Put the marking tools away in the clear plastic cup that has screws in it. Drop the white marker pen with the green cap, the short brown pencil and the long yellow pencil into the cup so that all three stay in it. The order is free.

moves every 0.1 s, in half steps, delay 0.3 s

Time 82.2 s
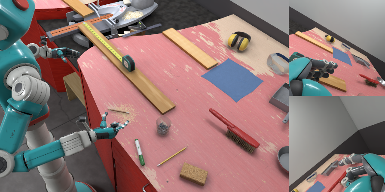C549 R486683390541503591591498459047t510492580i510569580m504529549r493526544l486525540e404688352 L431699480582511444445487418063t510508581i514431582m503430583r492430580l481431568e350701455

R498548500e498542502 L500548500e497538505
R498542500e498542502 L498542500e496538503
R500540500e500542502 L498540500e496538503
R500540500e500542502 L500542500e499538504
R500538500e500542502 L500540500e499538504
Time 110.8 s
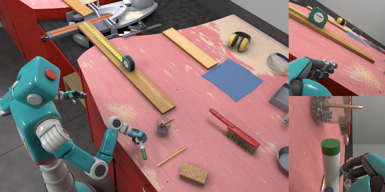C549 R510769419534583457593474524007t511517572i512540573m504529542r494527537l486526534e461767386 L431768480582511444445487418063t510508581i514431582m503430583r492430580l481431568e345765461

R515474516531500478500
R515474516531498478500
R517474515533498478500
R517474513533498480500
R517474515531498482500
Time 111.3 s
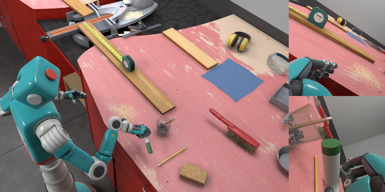C549 R515762425553584484585449513007t512517572i512540573m504529542r494527537l486526534e460768386 L431768480582511444445487418063t510508581i514431582m503430583r492430580l481431568e345765461

R517472517532496488500
R520470519534494498500e515490514
R524468518534494506500
R526466520533492513500
R526464522533490516500
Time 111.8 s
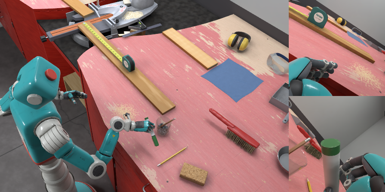C549 R521755430562578511578438497007t512518572i512540573m504529542r494527537l486526534e460768389 L431768480582511444445487418063t510508581i514431582m503430583r492430580l481431568e345765461

R524464520533490516500
R524466520533492516500
R524468520533492516500
R521470517532494519500
R517474513530496521500
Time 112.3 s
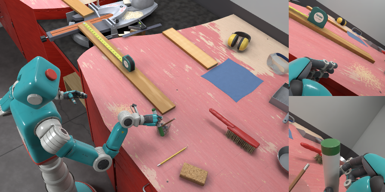C549 R527747436550578536586451487007t512518572i512540573m504529542r494527537l486526534e465764394 L431768480582511444445487418063t510508581i514431582m503430583r492430580l481431568e345765461

R514480512529500525500
R512484510527502528500
R512484508525502528500
R511486506525500526500
R509494505522500522500
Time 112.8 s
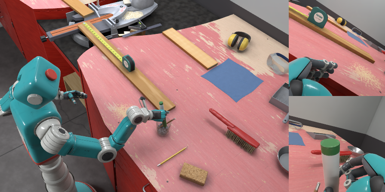C549 R533740441532573561595477478007t512517572i512540573m504529542r494527537l486526534e471756403 L431768480582511444445487418063t510508581i514431582m503430583r492430580l481431568e345765461

R507504503516502520500
R502510502510502510500
R500510500505500503500
R498506498
hold
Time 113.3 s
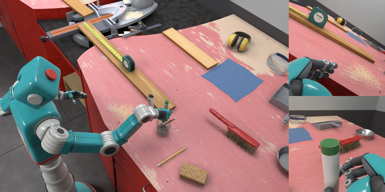C549 R535739443519566573597499475007t512517572i512540573m504529542r494527537l486526534e473751406 L431768480582511444445487418063t510508581i514431582m503430583r492430580l481431568e345765461

hold
hold
hold
R500506498504500497500
R499516496506500497500
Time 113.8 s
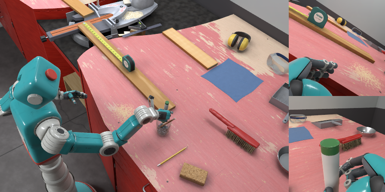C549 R535740443519566573597500476007t512517572i512540573m504529542r494527537l486526534e472752406 L431768480582511444445487418063t510508581i514431582m503430583r492430580l481431568e345765461

R499530496506500497500
R497542496
R497550496
R497550496
R497542496
